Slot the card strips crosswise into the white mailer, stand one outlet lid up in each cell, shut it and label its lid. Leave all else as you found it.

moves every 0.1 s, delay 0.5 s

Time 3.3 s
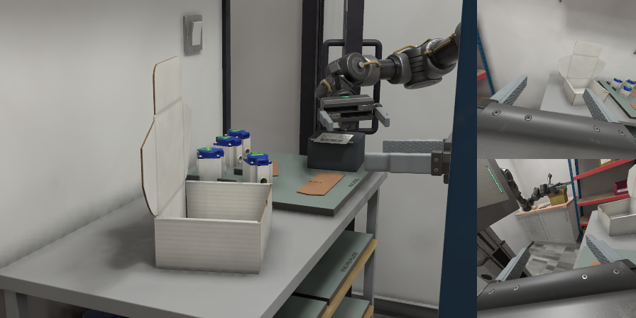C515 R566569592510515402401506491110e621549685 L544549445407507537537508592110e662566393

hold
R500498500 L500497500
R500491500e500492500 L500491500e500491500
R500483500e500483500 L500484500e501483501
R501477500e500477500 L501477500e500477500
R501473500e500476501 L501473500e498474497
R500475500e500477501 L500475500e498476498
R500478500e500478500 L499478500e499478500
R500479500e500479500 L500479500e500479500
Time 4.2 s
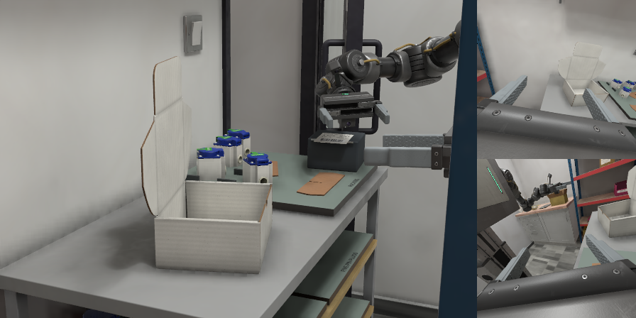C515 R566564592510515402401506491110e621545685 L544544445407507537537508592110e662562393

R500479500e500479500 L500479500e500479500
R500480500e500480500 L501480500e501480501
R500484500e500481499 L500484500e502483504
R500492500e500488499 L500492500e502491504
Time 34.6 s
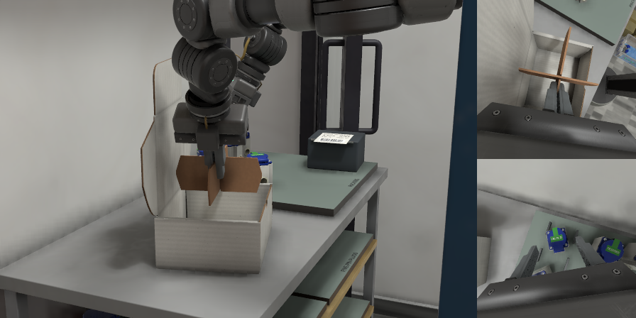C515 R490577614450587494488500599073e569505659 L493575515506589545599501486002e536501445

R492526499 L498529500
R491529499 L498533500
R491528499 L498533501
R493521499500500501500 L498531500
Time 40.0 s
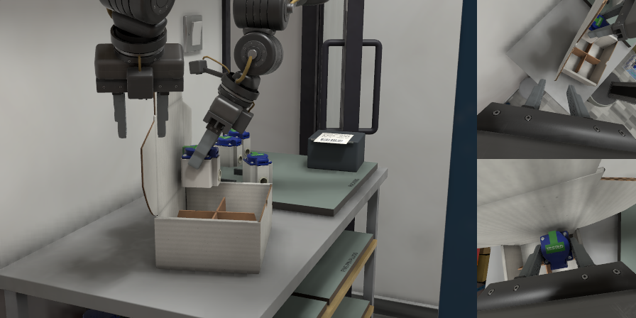C515 R484574533450587507513500599053e535493583 L469549477493590543599501514042e537480441

R499530500
R501528500
R501525499
R501518499
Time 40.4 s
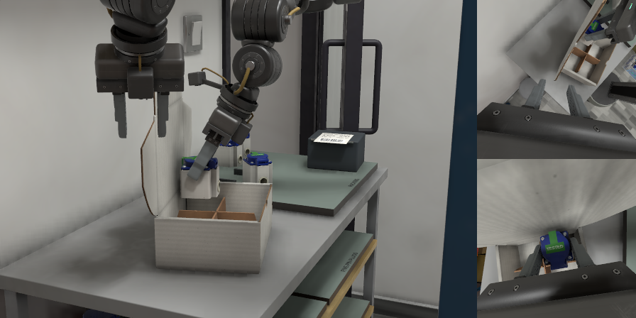C515 R483584533451587506513501599053e536499582 L469549477493590543599501514042e537480441

R501513500
R500506500
R500502500500500500510
R500502500500500499506
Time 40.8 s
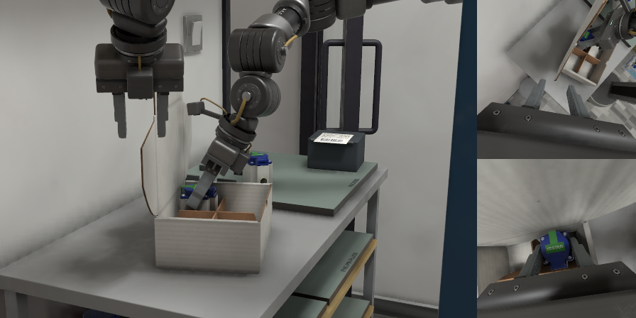C515 R483596533450587506513501599053e537507581 L469549476493590543599501514042e537480441

hold
R500501500
R501498500
R501493500
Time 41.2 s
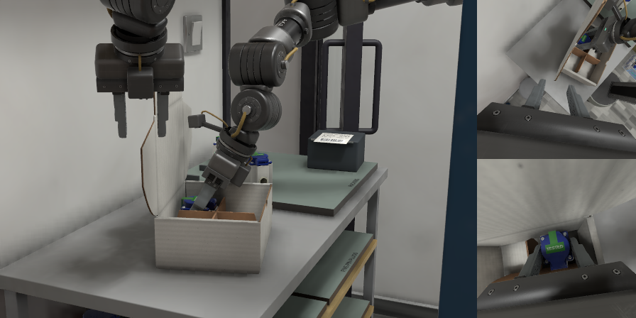C515 R483598533450586506513500599053e538509580 L469549477493590543599501514042e537480441

R502486500
R503475500
R504467502
R505468510500501500500
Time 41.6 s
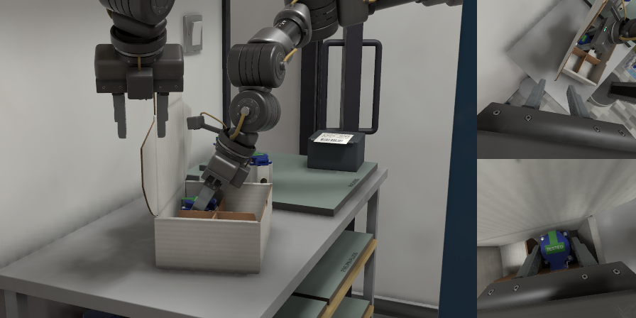C515 R483598533451587506513500599059e538509580 L469549477493590543599501514042e537480441

R505476521500502500515
R506486535500504500500
R506494547500505500500e501491538
R507497554500505500500
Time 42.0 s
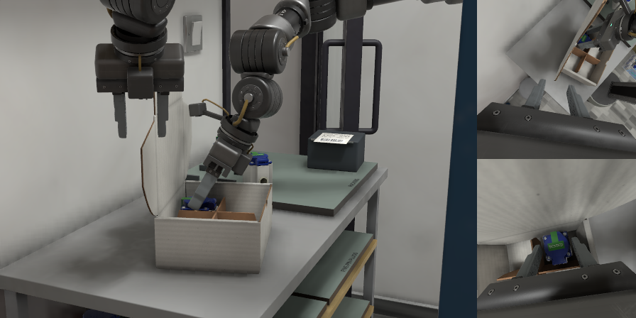C515 R484587533450587506512501599059e536504582 L469549476493590543599501514042e537480441

R507497554500505500500
R507498554500505499500
R507498553500506499500
R507497554501506500500
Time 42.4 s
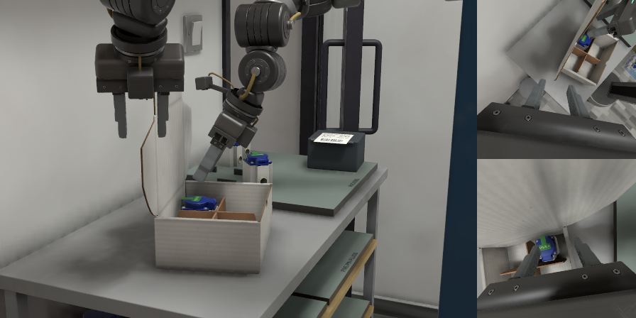C515 R486582546451587508517501598074e536498595 L469549476493590543599501514042e537480441

R507497554501505500500
R507497554500505500500
R507497555500506500500e519492541
R507497554500506500500
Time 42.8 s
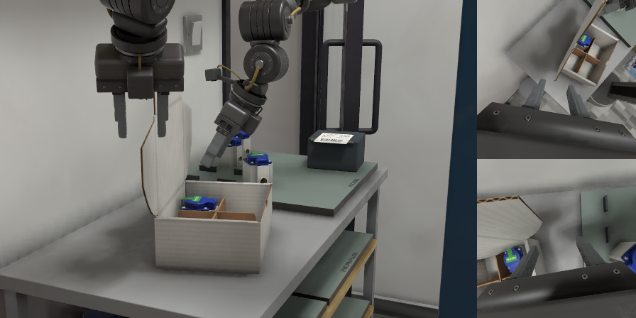C515 R489581569452587512525501597074e539496615 L469549477493590543599501514042e537480441

R508497554500506500500
R508497553500505500500
R507497554501505500500
R507497555500506500500
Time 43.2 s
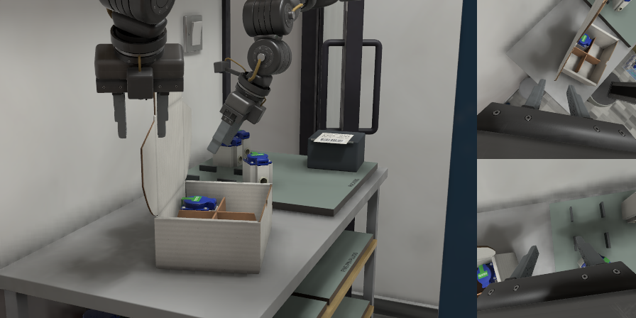C515 R492579595453587516534500594074e547495633 L469549477493590543599501514042e537480441

R507497554500506500500
R507497550500505500500
R506498545500504500500e524495520
R504498533500503500500
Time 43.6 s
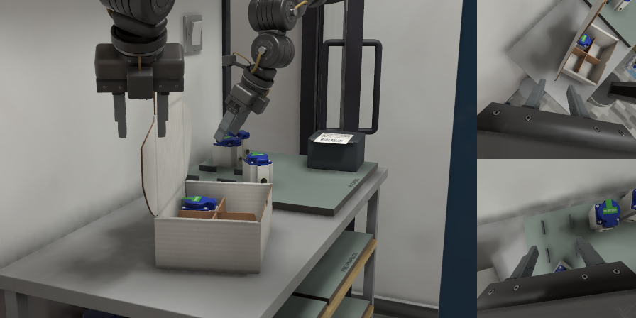C515 R496578618454587520541500591074e558493649 L469549477493590543599501514042e537480441

R503498520501502500500
R502500509
hold
hold
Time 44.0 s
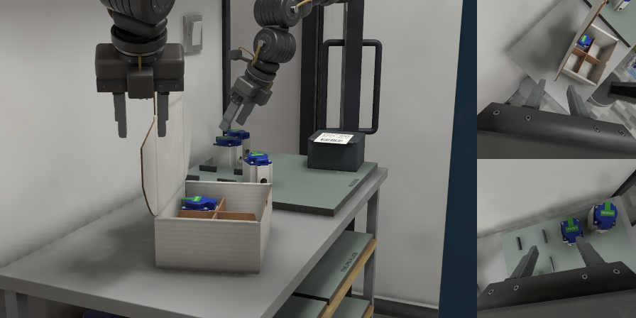C515 R498577637456587523547501588074e569492660 L469549477493590543599501514042e537480441

hold
hold
R499504500
R498509501
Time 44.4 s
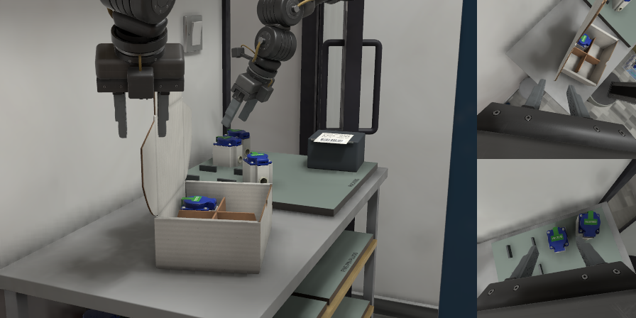C515 R499577642456587524548500588074e572492663 L469549477493590543599501514042e537480441

R496518502
R493526504
R492530505
R492528505
R493522504
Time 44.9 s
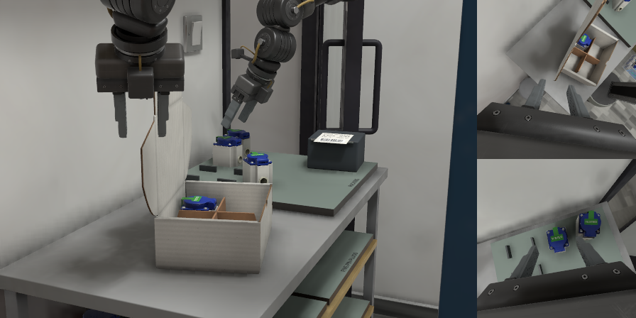C515 R498580642456586524548500588074e571493662 L469549477493590543599501514042e537480441

R495513503
hold
R500501500
hold
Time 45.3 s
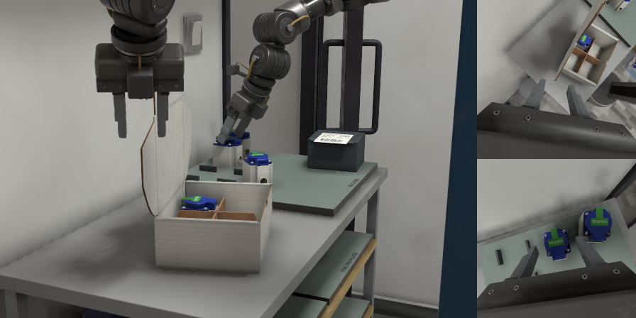C515 R495592644457587524548500588074e569499660 L469549477493590543599501514042e537480441

R500500500500501500474
hold
hold
hold
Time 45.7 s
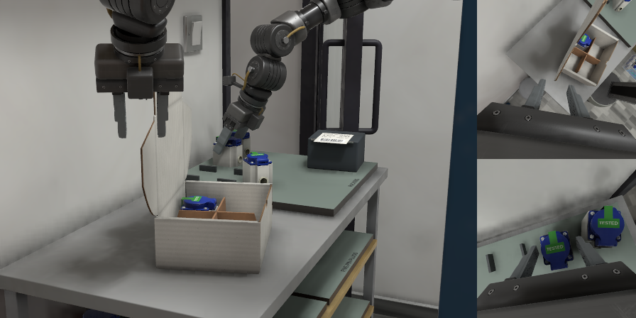C515 R494594645456587524548500588074e568501659 L469549477493590543599501514042e537480441

hold
hold
R500496500500500500494
R500490500
R500479500
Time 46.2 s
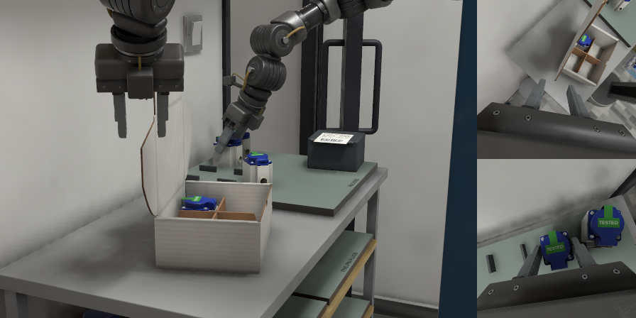C515 R494594645456587525549500587053e568501659 L469549477493590543599501514042e537480441

R500466499
R501459495500499501500
R502458488499498502500e504477506
R503467476499497504500
R503480461499495506500
